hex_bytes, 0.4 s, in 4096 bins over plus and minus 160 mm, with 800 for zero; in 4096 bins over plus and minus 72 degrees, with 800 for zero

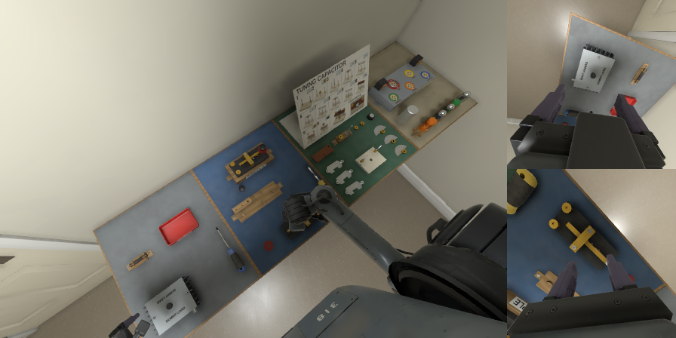R 157 863 129, 13 99 0, 2 0 -100, 55. L -298 737 -200, 0 99 14, -69 -10 71, 94. Base. Head -36 69. Camera 956, 0 93 36, 100 0 0

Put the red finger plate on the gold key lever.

7718527EE8C183F35F693800800800800800800000800800800800800
